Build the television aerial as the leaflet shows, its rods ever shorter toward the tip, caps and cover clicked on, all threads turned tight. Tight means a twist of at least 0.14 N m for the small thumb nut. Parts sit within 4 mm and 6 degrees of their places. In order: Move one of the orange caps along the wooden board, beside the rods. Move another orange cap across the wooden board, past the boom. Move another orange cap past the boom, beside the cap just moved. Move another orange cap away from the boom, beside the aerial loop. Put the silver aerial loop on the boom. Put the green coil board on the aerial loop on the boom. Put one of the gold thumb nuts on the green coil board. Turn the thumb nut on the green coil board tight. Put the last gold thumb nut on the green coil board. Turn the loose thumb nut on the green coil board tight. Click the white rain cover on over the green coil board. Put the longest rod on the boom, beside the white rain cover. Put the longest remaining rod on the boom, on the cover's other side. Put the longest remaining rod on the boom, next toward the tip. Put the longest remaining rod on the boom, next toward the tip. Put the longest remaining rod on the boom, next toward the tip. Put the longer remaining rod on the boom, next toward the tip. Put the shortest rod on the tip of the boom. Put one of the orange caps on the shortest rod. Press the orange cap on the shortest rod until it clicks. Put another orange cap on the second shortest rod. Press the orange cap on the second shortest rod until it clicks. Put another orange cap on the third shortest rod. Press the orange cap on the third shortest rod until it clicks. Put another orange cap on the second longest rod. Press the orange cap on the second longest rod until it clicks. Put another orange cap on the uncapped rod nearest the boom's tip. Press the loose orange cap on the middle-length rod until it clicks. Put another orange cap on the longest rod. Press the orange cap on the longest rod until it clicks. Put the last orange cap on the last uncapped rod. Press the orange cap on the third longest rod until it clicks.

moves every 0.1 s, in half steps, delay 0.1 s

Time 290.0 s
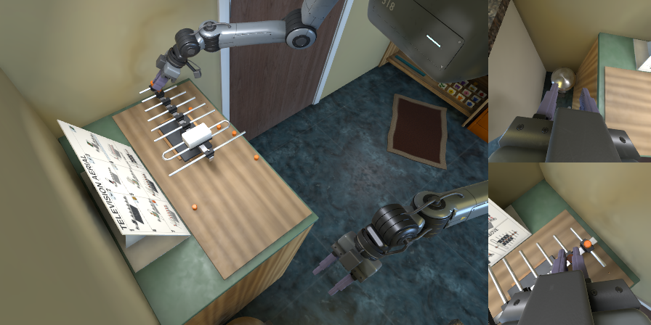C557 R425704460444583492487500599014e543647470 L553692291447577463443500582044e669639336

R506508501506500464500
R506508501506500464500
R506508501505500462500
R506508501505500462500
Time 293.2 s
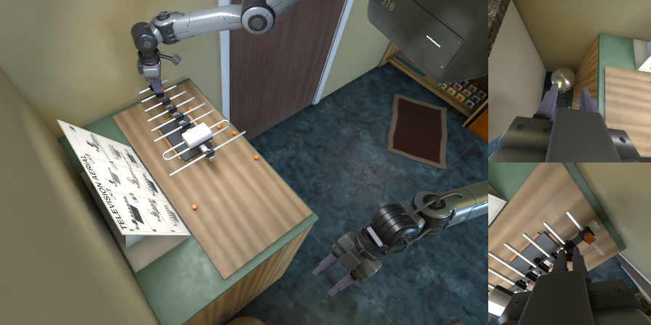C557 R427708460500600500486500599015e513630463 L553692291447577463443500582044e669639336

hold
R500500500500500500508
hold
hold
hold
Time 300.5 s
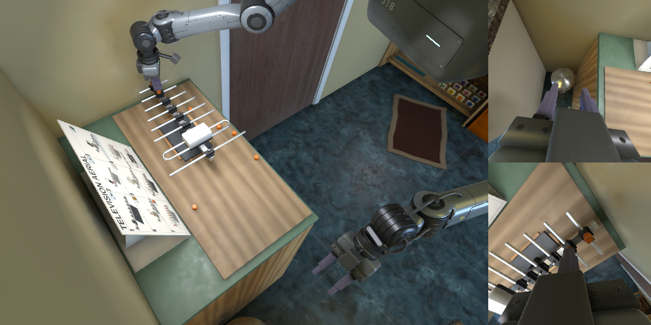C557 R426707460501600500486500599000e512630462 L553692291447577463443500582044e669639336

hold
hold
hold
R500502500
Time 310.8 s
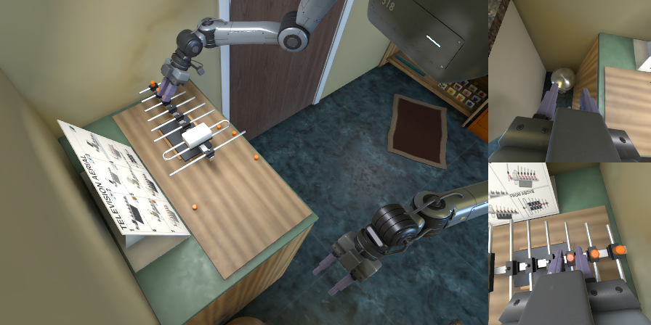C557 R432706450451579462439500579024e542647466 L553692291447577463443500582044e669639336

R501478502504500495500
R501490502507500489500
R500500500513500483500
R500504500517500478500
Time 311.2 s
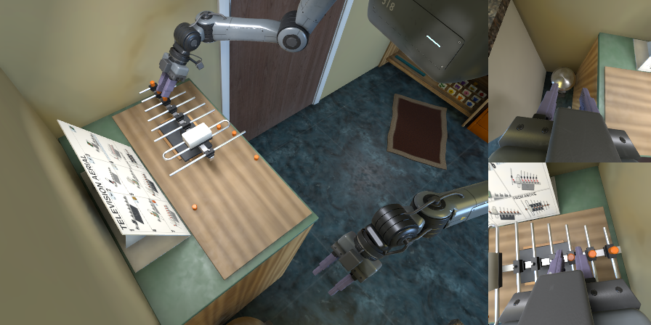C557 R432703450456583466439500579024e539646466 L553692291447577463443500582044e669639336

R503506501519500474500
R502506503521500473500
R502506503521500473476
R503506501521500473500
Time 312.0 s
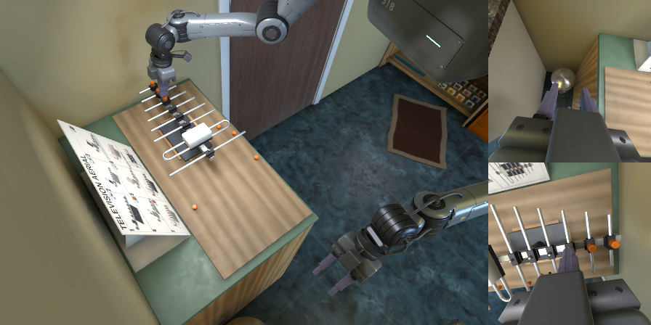C557 R434705451492600494439500579000e520636463 L553692291447577463443500582044e669639336

R500500500510500489500
R501500502504500495500
hold
R500504500
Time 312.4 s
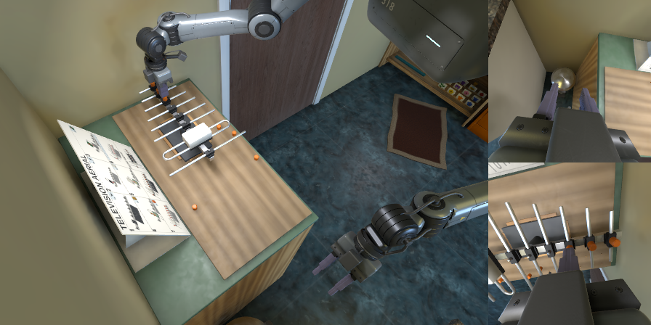C557 R434706451500600500439500579000e517634462 L553692291447577463443500582044e669639336

R499510498
R500512500
R500508500
R500506500
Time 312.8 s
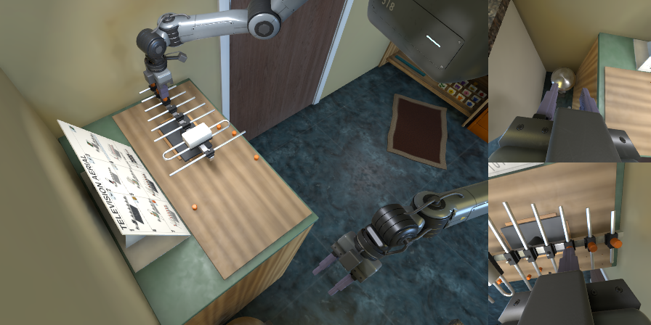C557 R434707451500600500439500579000e517634462 L553692291447577463443500582044e669639336

hold
hold
R500512500
R500518500
R500522500
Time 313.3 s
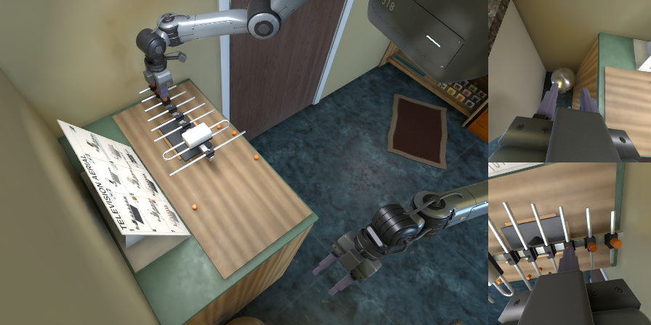C557 R434707451500600500439500579000e517634462 L553692291447577463443500582044e669639336

R503526501
R501526502
hold
R502520499
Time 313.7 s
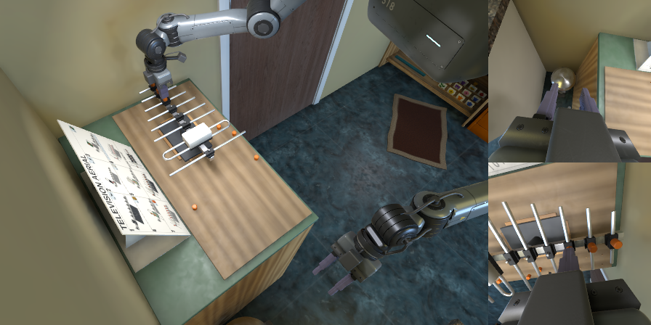C557 R434707451501600500439501579000e516633462 L553692291447577463443500582044e669639336

R502516499
R500510500
R500506500
R500504500
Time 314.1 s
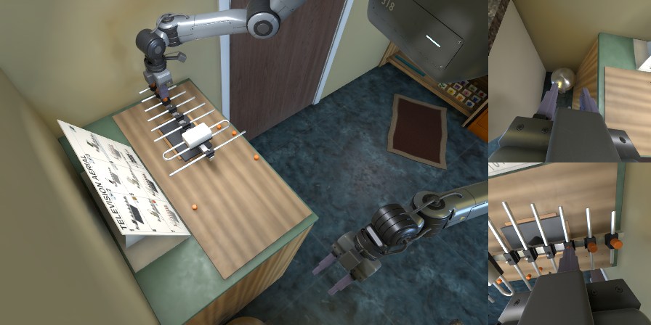C557 R434707451501600500439501579000e517634462 L553692291447577463443500582044e669639336

hold
hold
R500502500
R502490499
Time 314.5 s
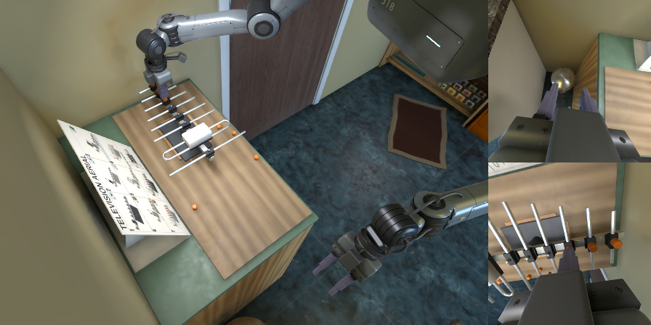C557 R434707451500600500439500579000e517634462 L553692291447577463443500582044e669639336

R507476496500500500528
R532472480499500503500
R561476465498500504500
R586490456496500505500
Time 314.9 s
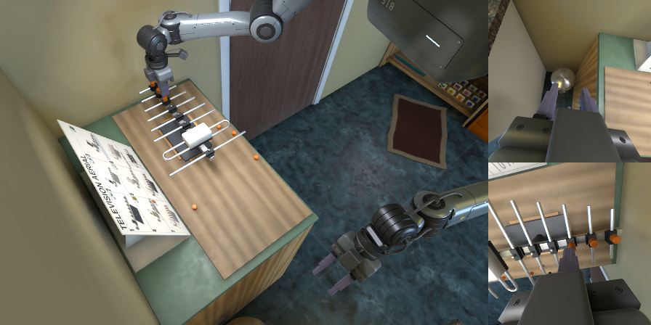C557 R438702448499600500439500579003e525640457 L553692291447577463443500582044e669639336

R592498455496500505500
R595504453496500505500
R596506450496500505500
R598506449495500503500
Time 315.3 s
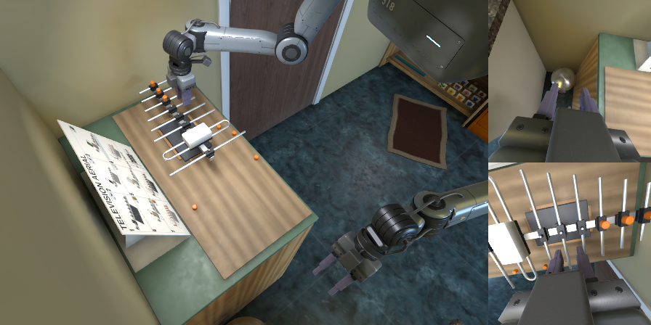C557 R458701438494600496439499579028e547649447 L553692291447577463443500582044e669639336

R596504450495500503500
R593504449496500505500
R593506449496500505500
R594506451496500505500
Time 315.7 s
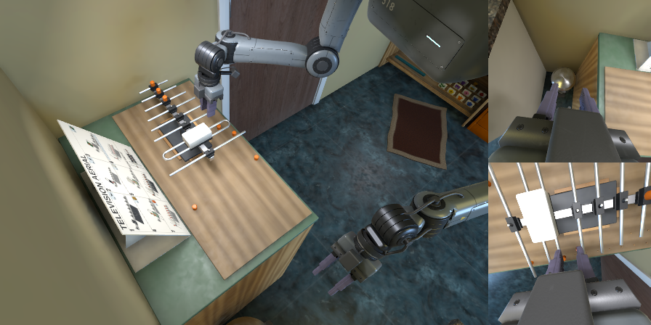C557 R480702427490599493439499579028e569652444 L553692291447577463443500582044e669639336

R593506452496500505500
R592512450496500505500
R587520451496500505500
R584534453495498503500
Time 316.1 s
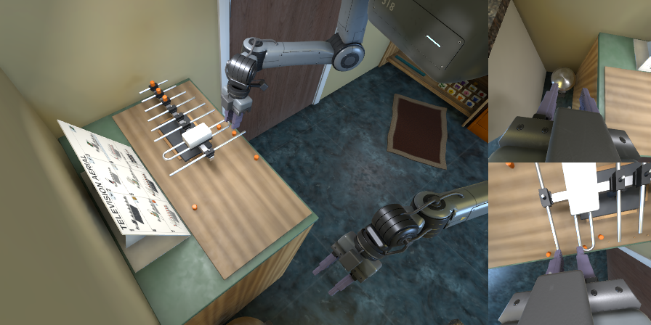C557 R500704416486599491439499579028e583651462 L553692291447577463443500582044e669639336

R579552456495498503500
R563574468495500503500
R542586484
R517570494
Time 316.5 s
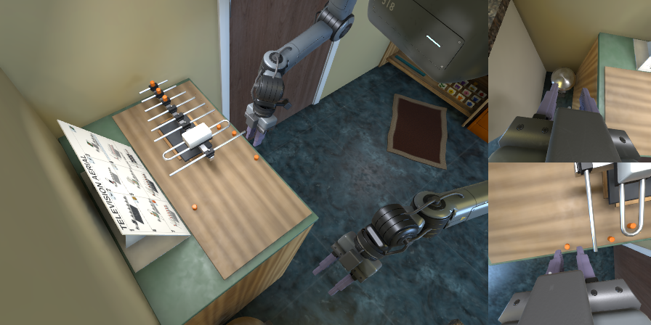C557 R516717408484598488439500579028e570646488 L553692291447577463443500582044e669639336

R504548500
R498524504
R497508502
hold
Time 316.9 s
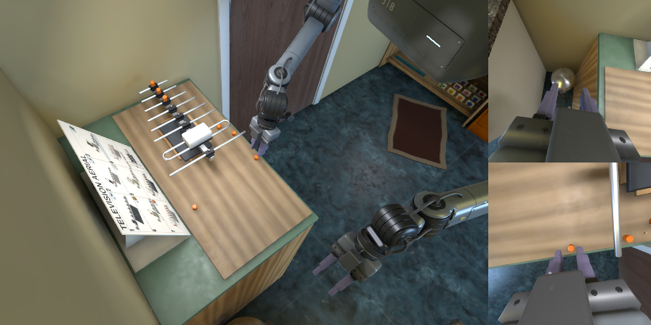C557 R518726407484598487439500579028e566645489 L553692291447577463443500582044e669639336

hold
hold
hold
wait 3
R498512501
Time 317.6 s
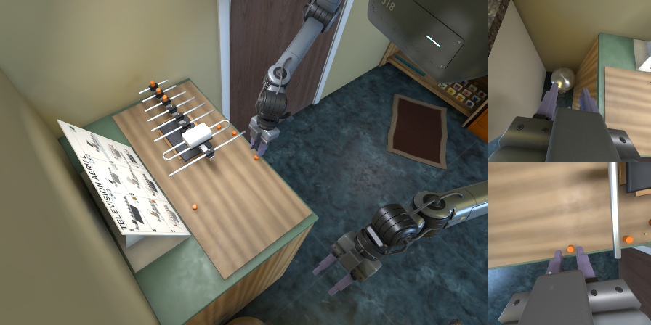C557 R517726407484598487439500579028e566645489 L553692291447577463443500582044e669639336

R497526499
R497536499
R500542500
R501538502
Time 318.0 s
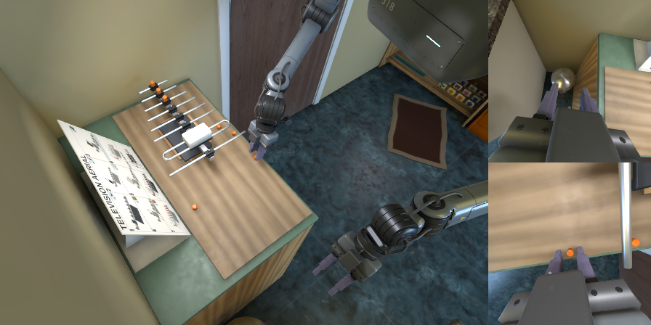C557 R517733407484598487439500579028e564646488 L553692291447577463443500582044e669639336

R500526500
R500514500
hold
hold
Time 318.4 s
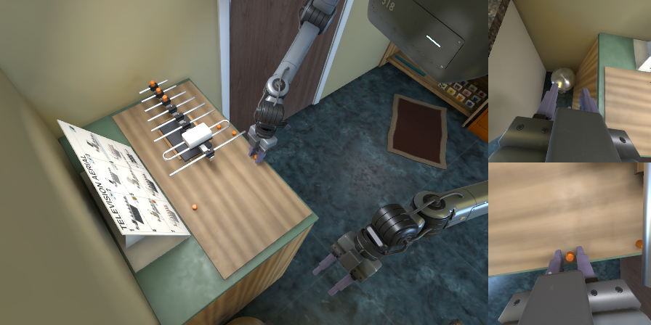C557 R517737407484598487439500579028e563646487 L553692291447577463443500582044e669639336

R500500500500500500472
hold
R500502500
hold
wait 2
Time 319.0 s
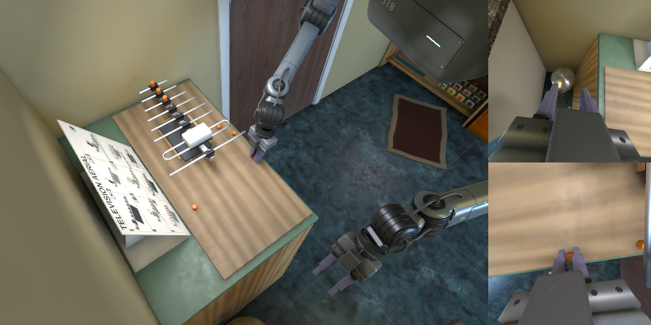C557 R517737407484598487439500579015e563646487 L553692291447577463443500582044e669639336

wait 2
R500486500
R500468500
R497442502
R490422504
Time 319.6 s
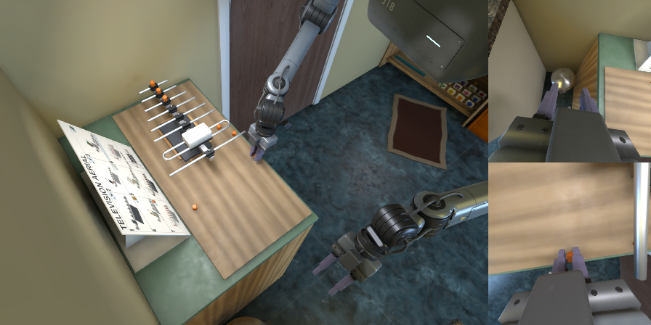C557 R517732407484598487439500579015e565645489 L553692291447577463443500582044e669639336

R475412506
R460412508
R445420513
R432430516
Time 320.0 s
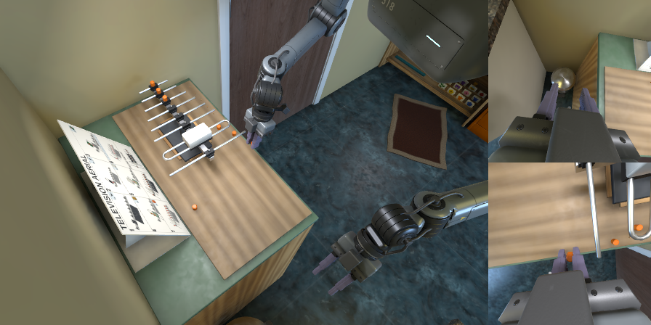C557 R510713409483598487439500579015e576649479 L553692291447577463443500582044e669639336

R421444521
R413458523
R410468523
R408474522
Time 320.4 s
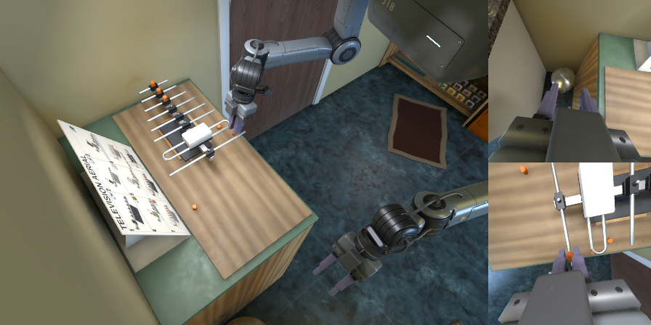C557 R493702414484598487439500579015e575653450 L553692291447577463443500582044e669639336

R404478524
R403482525
R404488524
R406496523
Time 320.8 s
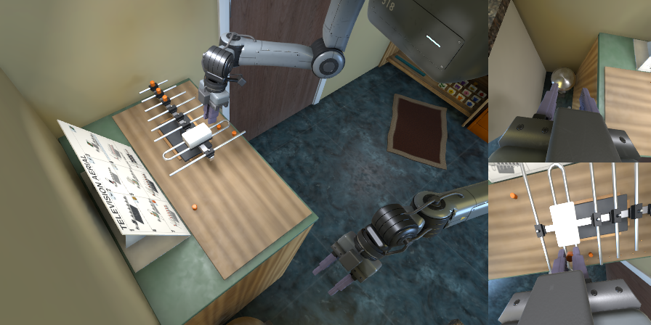C557 R472697419484598487439500579015e557651442 L553692291447577463443500582044e669639336

R417514521
R431530517
R461536513
R486532504
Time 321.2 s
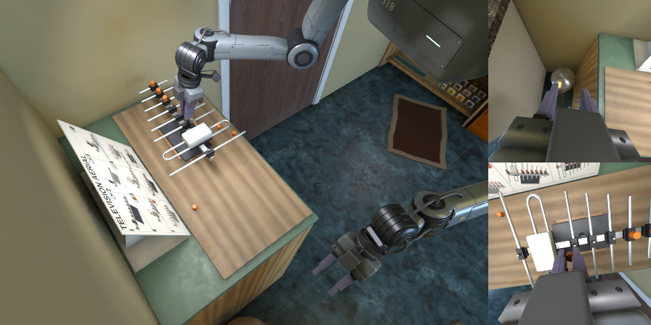C557 R455701423484598488439500579015e543649453 L553692291447577463443500582044e669639336

R499522498
hold
hold
hold
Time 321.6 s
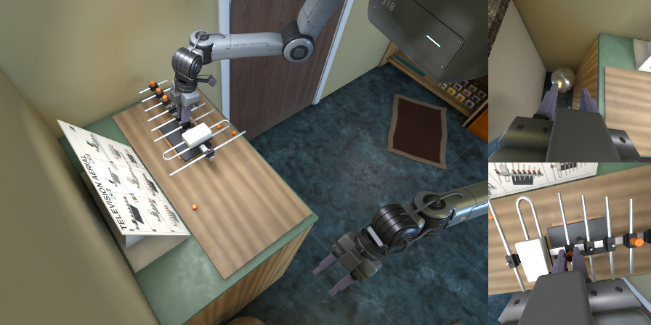C557 R454705424484598487439500579015e543648455 L553692291447577463443500582044e669639336

hold
hold
R502500499
hold
hold
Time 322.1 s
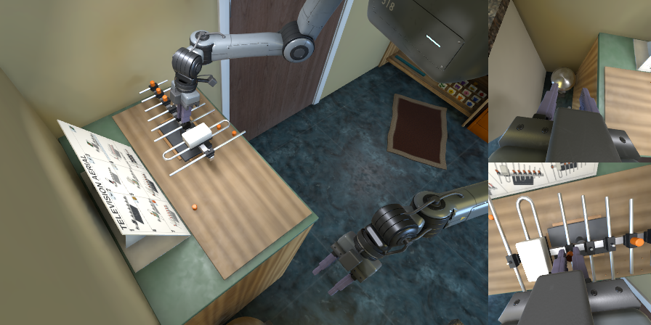C557 R454705423484598487439500579015e543648455 L553692291447577463443500582044e669639336

hold
R500506500
R500512500
R500514500
R500512500
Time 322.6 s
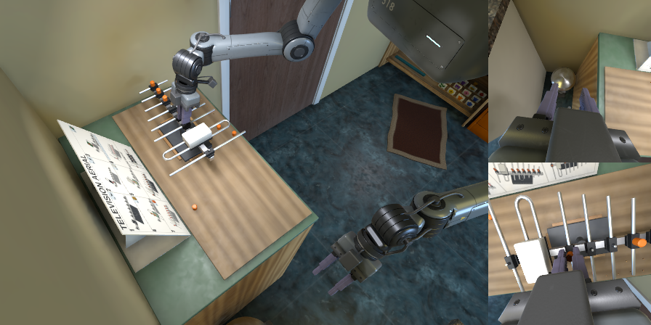C557 R454707423484598487439500579015e543648457 L553692291447577463443500582044e669639336

R500508500
hold
hold
hold
R500504500
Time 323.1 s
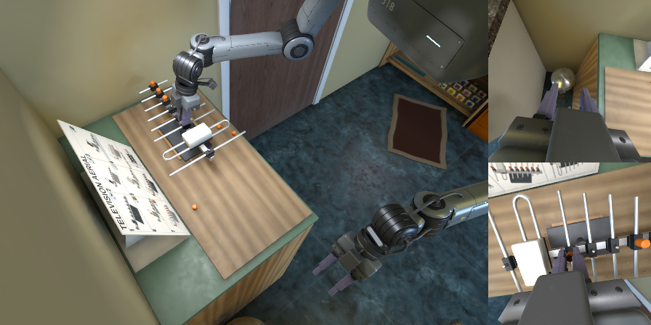C557 R454708423484598487439500579015e543648457 L553692291447577463443500582044e669639336

R500506500500500500510
R500504500500500500509
R500502500
hold
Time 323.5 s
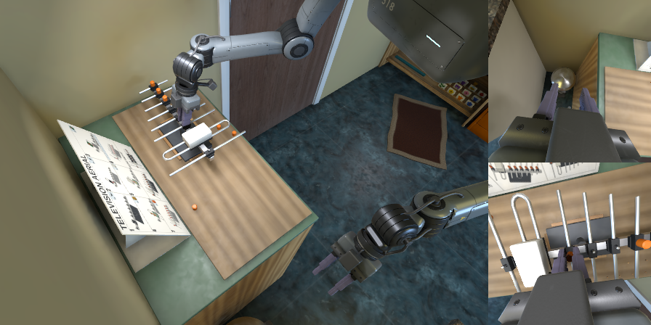C557 R454709423484598487439500579023e543648458 L553692291447577463443500582044e669639336

hold
hold
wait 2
R500486500
R500474500
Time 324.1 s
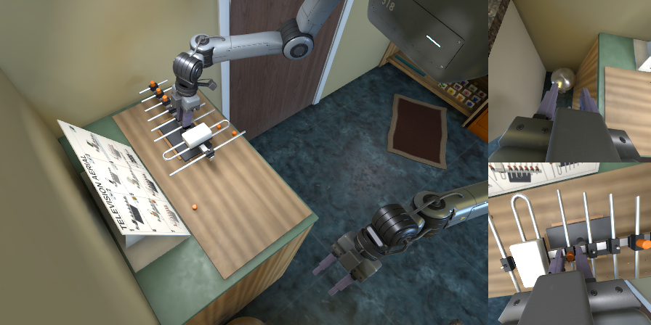C557 R454709423484598487439500579024e543648457 L553692291447577463443500582044e669639336

R500478500502500496500
R503490501506500491500
R503498501512500485500
R503502505516500481500
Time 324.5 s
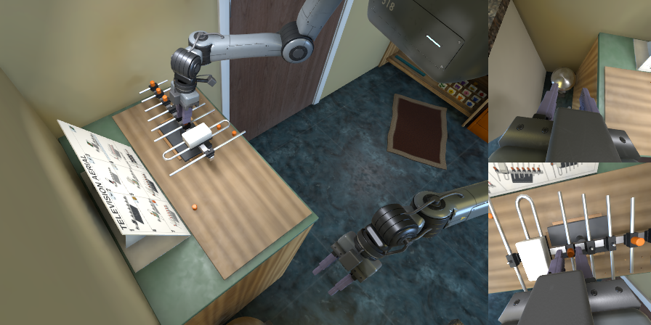C557 R454705424488599491439500579024e540647452 L553692291447577463443500582044e669639336

R502502503514500482500
R503502501510500486500
R503500501
hold
